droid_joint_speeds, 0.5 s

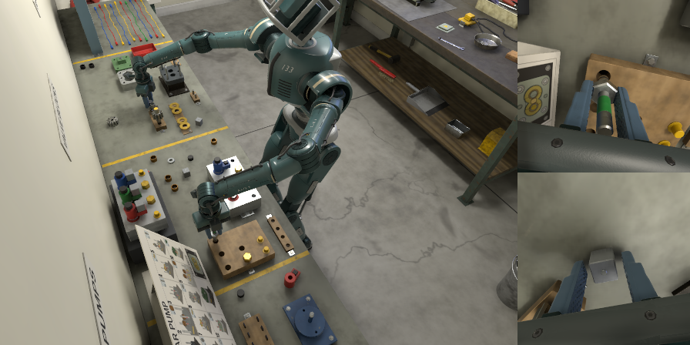R joints 71 47 -80 43 -96 78 -152, 552 -490 24, 0 0 -100, -55 -84 0, 42. L joints 99 45 -121 66 106 -71 -74, 556 375 89, -1 0 -100, -100 1 1, 26. Torso joints 441. Base. Camera 729 1041 1160, -30 -59 -75, -90 44 1

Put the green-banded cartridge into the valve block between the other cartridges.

[0.00, 0.00, 0.00, 0.00, 0.00, 0.00, 0.00, 0.62, 0.34, 0.07, -0.08, 0.36, 0.04, -0.13, 1.67, 1.00, 0.001, 0.000, 0.000, 0.000]
